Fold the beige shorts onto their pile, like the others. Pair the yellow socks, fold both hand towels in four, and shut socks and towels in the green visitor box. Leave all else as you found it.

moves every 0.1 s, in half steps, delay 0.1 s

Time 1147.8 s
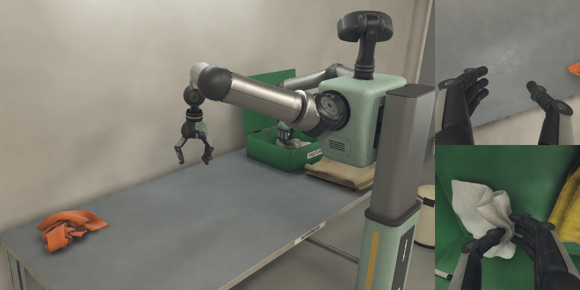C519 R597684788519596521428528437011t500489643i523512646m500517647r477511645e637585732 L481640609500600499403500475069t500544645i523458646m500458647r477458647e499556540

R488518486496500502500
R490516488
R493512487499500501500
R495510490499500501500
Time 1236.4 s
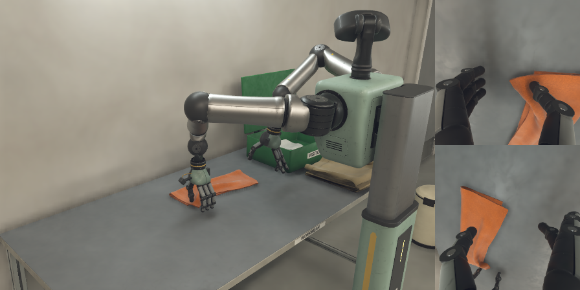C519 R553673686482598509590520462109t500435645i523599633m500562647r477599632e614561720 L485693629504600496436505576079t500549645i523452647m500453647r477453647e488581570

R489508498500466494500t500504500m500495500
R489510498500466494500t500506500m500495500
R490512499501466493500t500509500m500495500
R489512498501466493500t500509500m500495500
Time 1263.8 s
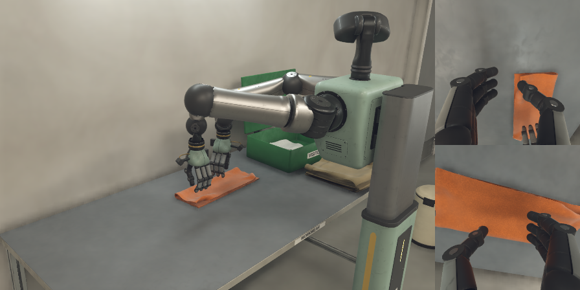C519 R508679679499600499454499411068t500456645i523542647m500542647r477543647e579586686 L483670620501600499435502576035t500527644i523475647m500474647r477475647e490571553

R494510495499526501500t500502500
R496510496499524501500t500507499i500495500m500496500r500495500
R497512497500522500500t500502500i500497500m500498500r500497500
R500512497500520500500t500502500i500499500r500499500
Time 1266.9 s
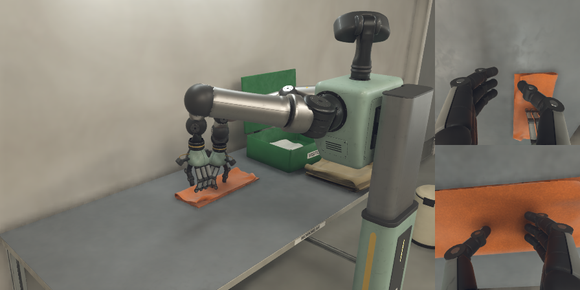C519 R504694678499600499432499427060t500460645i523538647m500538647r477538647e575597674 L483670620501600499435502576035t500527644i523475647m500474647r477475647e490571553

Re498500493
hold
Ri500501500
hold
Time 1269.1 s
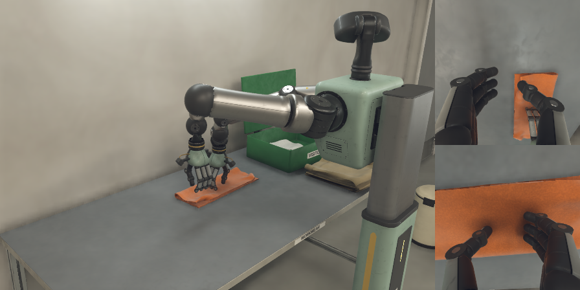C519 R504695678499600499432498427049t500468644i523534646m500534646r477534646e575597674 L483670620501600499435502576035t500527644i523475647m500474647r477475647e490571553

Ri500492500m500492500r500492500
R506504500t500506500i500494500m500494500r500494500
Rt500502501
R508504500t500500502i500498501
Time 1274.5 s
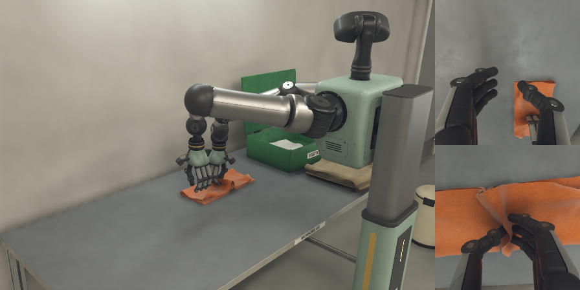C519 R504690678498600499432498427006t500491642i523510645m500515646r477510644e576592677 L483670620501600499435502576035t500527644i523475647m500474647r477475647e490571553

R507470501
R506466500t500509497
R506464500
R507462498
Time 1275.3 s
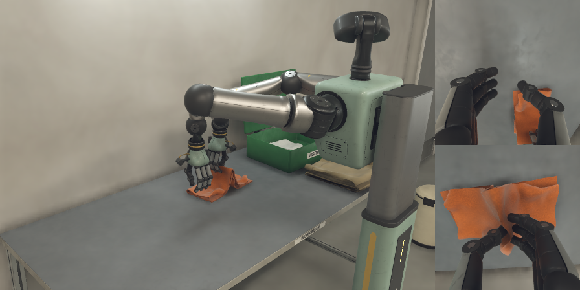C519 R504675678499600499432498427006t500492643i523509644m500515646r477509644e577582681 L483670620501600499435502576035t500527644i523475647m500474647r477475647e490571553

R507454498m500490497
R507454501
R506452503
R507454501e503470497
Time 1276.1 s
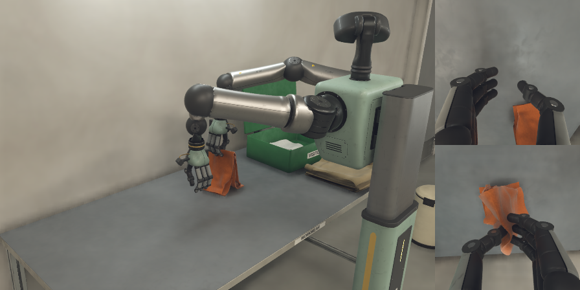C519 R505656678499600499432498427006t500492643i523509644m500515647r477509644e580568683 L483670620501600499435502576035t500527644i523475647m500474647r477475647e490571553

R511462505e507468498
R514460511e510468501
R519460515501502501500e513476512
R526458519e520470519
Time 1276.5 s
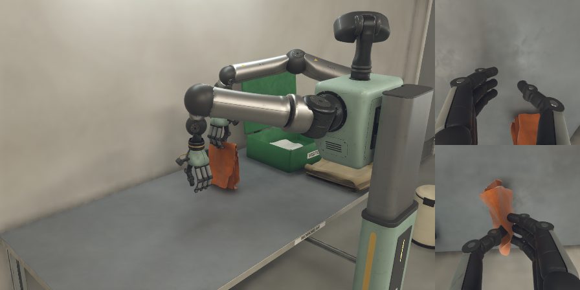C519 R507648680498600499432498427006t500492643i523509644m500515647r477509644e583561685 L483670620502600499435502576035t500527644i523475647m500474647r477475647e490571553

R531456526501502501500e526460522
R536456529e529460522
R539456531503502500500
R539458534
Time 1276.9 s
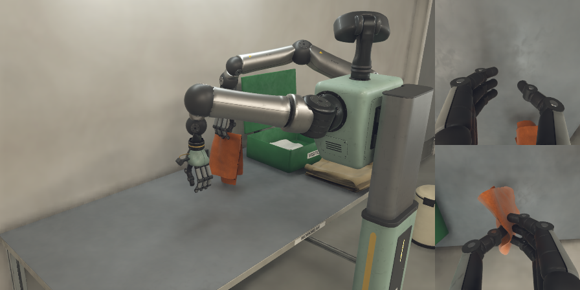C519 R514639687498600501431499428006t500492643i523509644m500515647r477509644e590552691 L483670620502600499435502576035t500527644i523475647m500474647r477475647e490571553

R539460534503502500500
R538462533503502503500e537460519
R539466531e536460514
R536468529503502500500
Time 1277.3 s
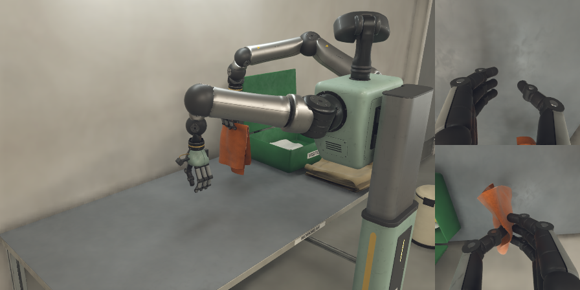C519 R521631694496600503430499429006t500492643i523508644m500515647r477509644e599544696 L483670620502600499435502576035t500527644i523475647m500474647r477475647e490571553

R531472526
R526478522
R519486515501500501500
R513488509
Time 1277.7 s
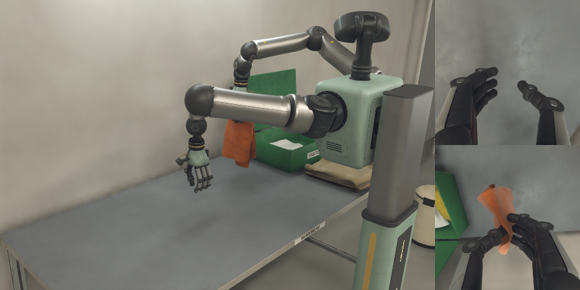C519 R526627699496600504429500429006t500492643i523508644m500515647r477509644e604541699 L483670620502600499435502576035t500527644i523475647m500474647r477475647e490571553

R510492504501502501500
hold
hold
hold
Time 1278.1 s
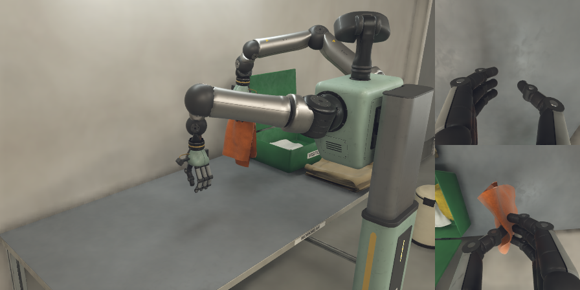C519 R527626699496600505429500430006t500492643i523508644m500515647r477509644e605540700 L483670620501600499435502576035t500527644i523475647m500474647r477475647e490571553

R503500500
hold
R501500501
hold
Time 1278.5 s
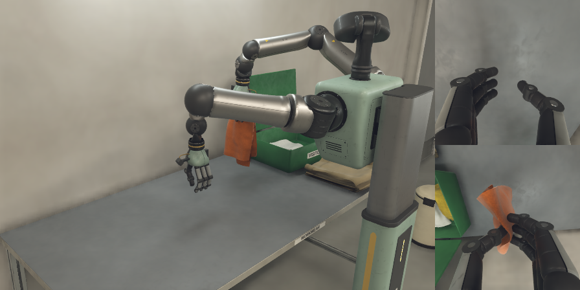C519 R526626700496600505429500430006t500492643i523508644m500515647r477509644e605540700 L483670620501600499435502576035t500527644i523475647m500474647r477475647e490571553

hold
hold
hold
R504498498
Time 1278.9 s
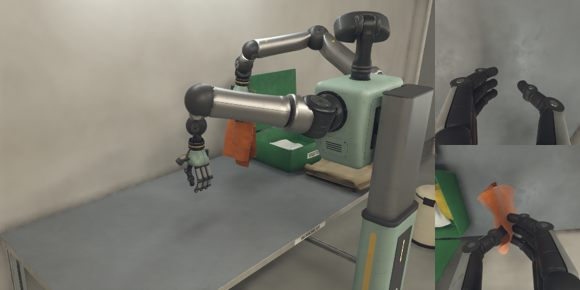C519 R526626700496600505429500430006t500492643i523508644m500515647r477509644e605540700 L483670620501600499435502576035t500527644i523475647m500474647r477475647e490571553

hold
hold
hold
hold
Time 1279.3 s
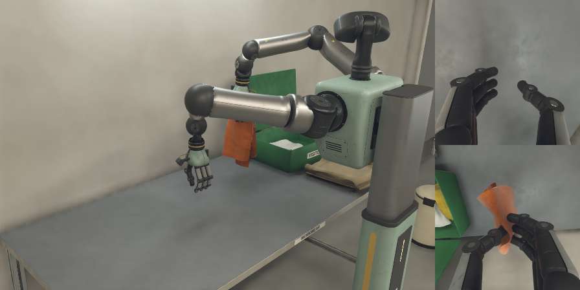C519 R526626700496600505429500430006t500492643i523508644m500515647r477509644e605540700 L483670620501600499435502576035t500527644i523475647m500474647r477475647e490571553

hold
hold
hold
hold
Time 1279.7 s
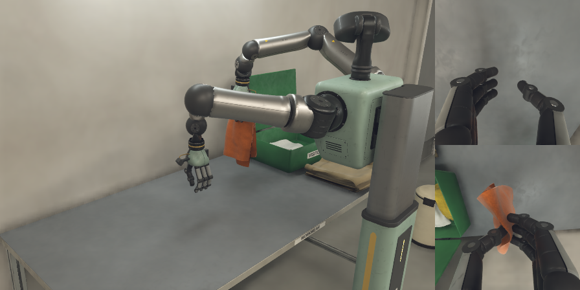C519 R526626700496600505429500430006t500492643i523508644m500515647r477509644e605540700 L483670620501600499435502576035t500527644i523475647m500474647r477475647e490571553

hold
hold
hold
hold
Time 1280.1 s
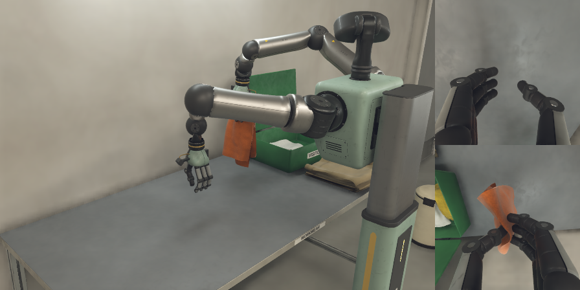C519 R526626700496600505429500430006t500492643i523508644m500515647r477509644e605540700 L483670620501600499435502576035t500527644i523475647m500474647r477475647e490571553

hold
hold
hold
hold
hold
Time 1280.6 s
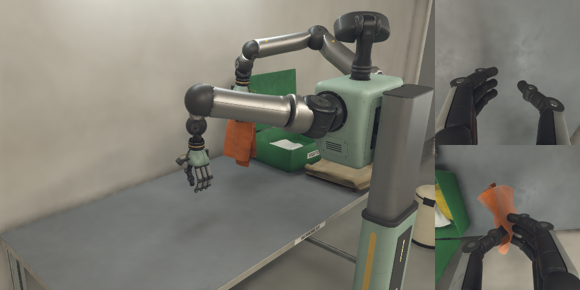C519 R526626700496600505429500430006t500492643i523508644m500515647r477509644e605540700 L483670620501600499435502576035t500527644i523475647m500474647r477475647e490571553

hold
R507496504
R512494511503500500500
R520490519504500498500
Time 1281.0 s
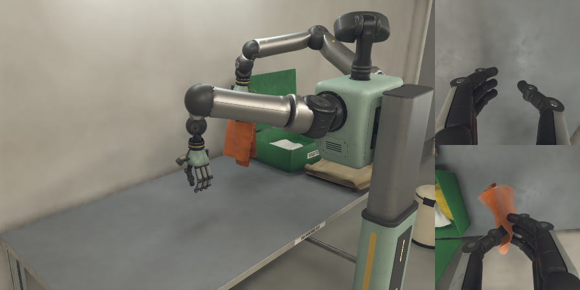C519 R527626701496600506429501430006t500492643i523508644m500515647r477509644e605540700 L483670620502600499435502576035t500527644i523475647m500474647r477475647e490571553

R528486529504500498500
R537484537504502498500
R541482544
R544480550504502498500
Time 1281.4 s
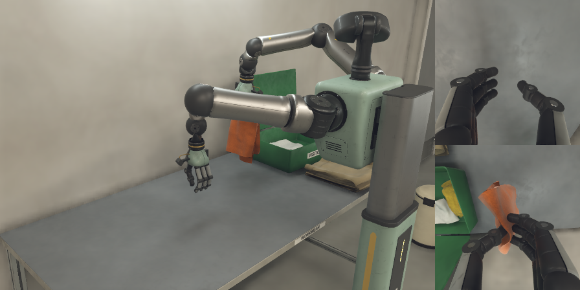C519 R533623708497600508428504430006t500491643i523508644m500515647r477509644e611538703 L483670620502600499435502576035t500527644i523475647m500474647r477475647e490571553

R548480554504500498500e534484513
R550480555506500500500
R553480558507502498500
R554482559506502497500
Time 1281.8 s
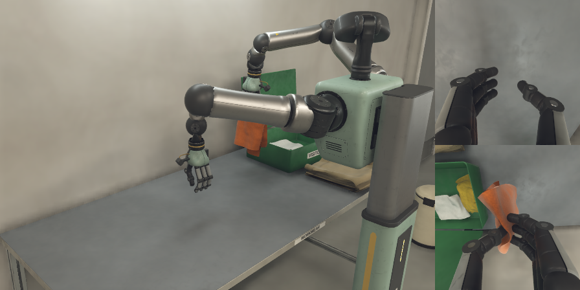C519 R543619721497599512428507431006t500491643i523508644m500515647r477509644e620534707 L483670620502600499435502576035t500527644i523475647m500474647r477475647e490571553

R553486558504500498500
R550490558504500498500
R548492554506502497500t500510495
R547494552506502497500e526496508
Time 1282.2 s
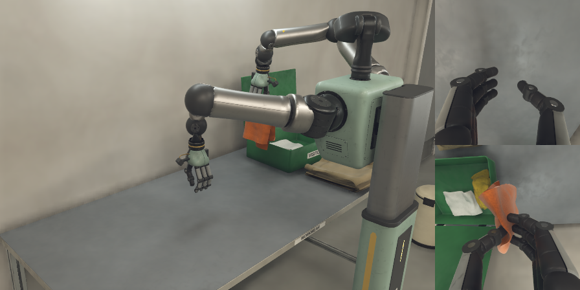C519 R554616733499599515428510432006t500491643i523508644m500515647r477509644e628533711 L483670620501600499435502576035t500527644i523475647m500474647r477475647e490571553

R547498552506502497500e526496508
R548500554506502497500e526500511
R548500554e524504512
R551500556506502497500e524506512
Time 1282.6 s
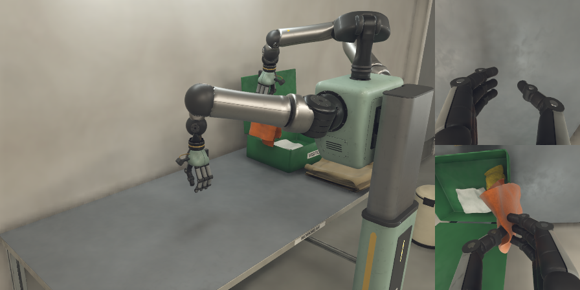C519 R563616745501598519427513433006t500491643i523508644m500515647r477509644e635533713 L483670620501600499435502576035t500527644i523475647m500474647r477475647e490571553

R553500558506502497500e523506511
R551500556506500497500e520504511
R553500561506502497500e520506511
R553500561506502497500e517508511
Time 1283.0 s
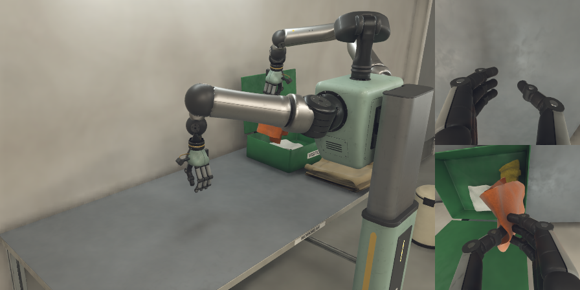C519 R574617758503597522427517434006t500491643i523508644m500515647r477509644e641534716 L483670620501600499435502576035t500527644i523475647m500474647r477475647e490571553

R551502559506502497500e516508509
R551502556506500497500e514508508
R551502556506502497500e513510509
R551502554506502497500e510510510
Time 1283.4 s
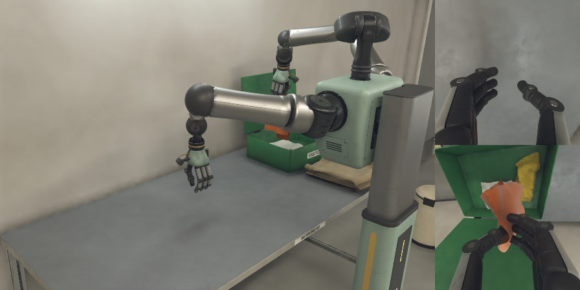C519 R584617771505597525427521435006t500491643i523508644m500515647r477509644e646535718 L483670620501600499435502576035t500527644i523475647m500474647r477475647e490571553

R550502552506502497500e510510510
R548502551506502497500e509514511
R545502548506502497500e512522517
R544504544506500497500e512522517
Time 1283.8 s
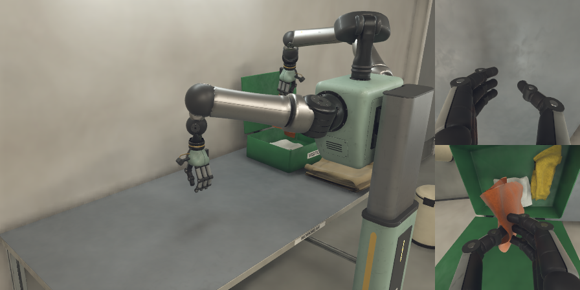C519 R594618783508595529426525437006t500491643i523508644m500515647r477509644e650538721 L483670620501600499435502576035t500527644i523475647m500474647r477475647e490571553

R542504540506500497500
R544504538506502497500
R541508536
R539514534504500496500e508528515 L501498499
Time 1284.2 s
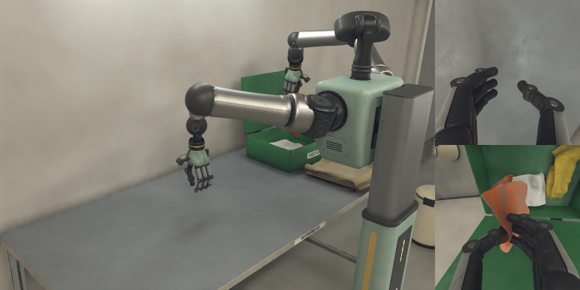C519 R603620792509595531426528438006t500491643i523508644m500515647r477509644e653541723 L483670620501600499435502576035t500527644i523475647m500474647r477475647e490571553

R538518536504500496500
R539524534506500497500
R536526531506500497500e512532517
R536528529506500497500
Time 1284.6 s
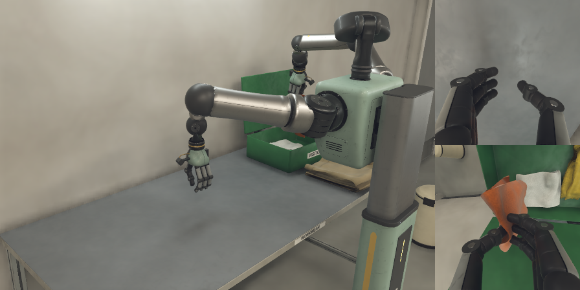C519 R611625800512593534427532439006t500491643i523508644m500515646r477509644e657547726 L483670620501600499435502576035t500527644i523475647m500474647r477475647e490571553

R533528529506502497500
R531528526
R528528523504500498500e503530514
R525526520506500497500e505530513
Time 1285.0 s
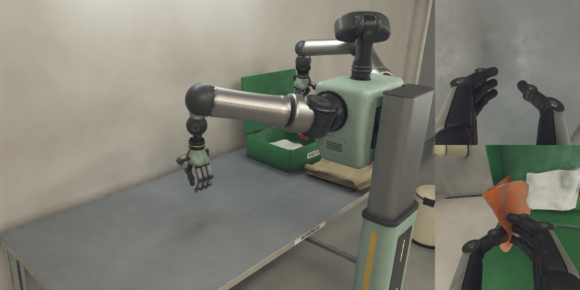C519 R617632806514592537428534440006t500491643i523508644m500515646r477509644e659552729 L483670620501600499435502576035t500527644i523475647m500474647r477475647e490571553

R523526519e502532513
R520524516503500497500e500532511
R520524514503500497500
R517522514
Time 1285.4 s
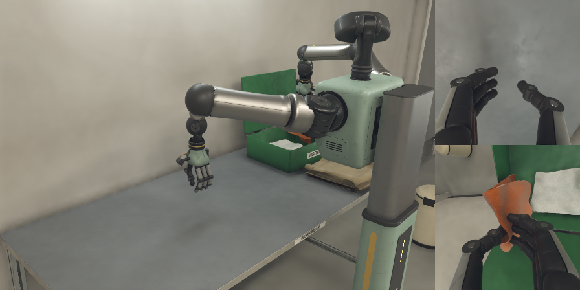C519 R621638811516591539428537441006t500491643i523508644m500515646r477509644e661558731 L483670620501600499435502576035t500527644i523475647m500474647r477475647e490571553

R519524512504500498500
R516524509e500526508
R513520507501500499500e497528509
R510514504501500499500e495520506
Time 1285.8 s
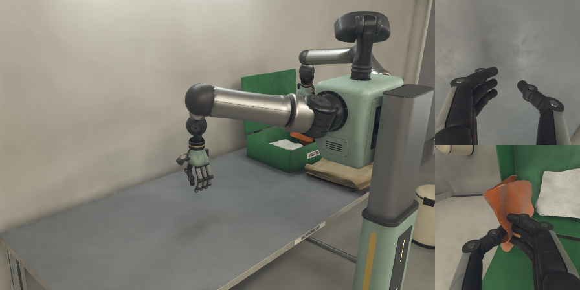C519 R624643813517590540429539442006t500491643i523508644m500515646r477509644e662563732 L483670620501600499435502576035t500527644i523475647m500474647r477475647e490571553

R506508503e497514503
R503502500
hold
hold
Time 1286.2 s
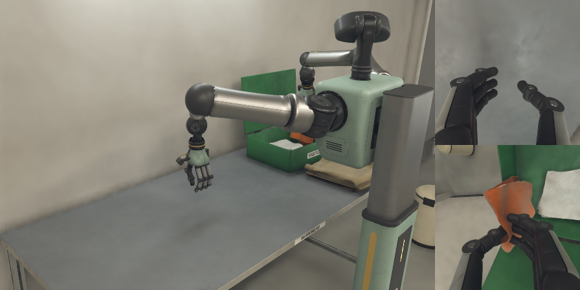C519 R625644814517590540429539442006t500491643i523508644m500515646r477509644e662564732 L483670620501600499435502576035t500527644i523475647m500474647r477475647e490571553

hold
hold
hold
R500496494
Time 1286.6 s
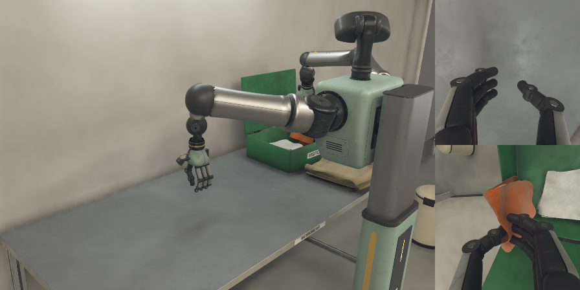C519 R625644814517590540429539442006t500491643i523508644m500515646r477509644e662564732 L483670620501600499435502576035t500527644i523475647m500474647r477475647e490571553

hold
hold
R500496497
hold
